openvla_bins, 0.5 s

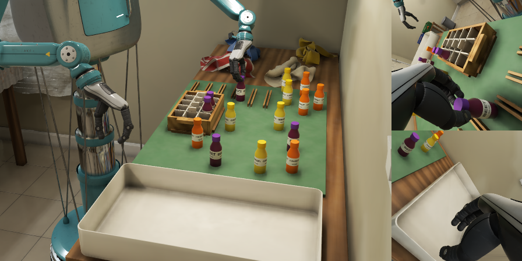R -213 13 1198, -8 97 22, 96 13 -26, 42, tips 15 18 124, 21 75 126, 4 75 126. L 175 -208 1831, 22 92 32, 53 -39 76, 22, tips 15 -28 124, 22 -66 125, 4 -64 125. Base. Camera 1560, 0 -89 -46

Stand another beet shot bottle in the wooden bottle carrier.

128 128 128 128 128 128 112 128 128 128 128 128 128 128 128 128 128 122 125 128 129 128 11 128 121 126 127 132 127 128 130 127 128 128 128
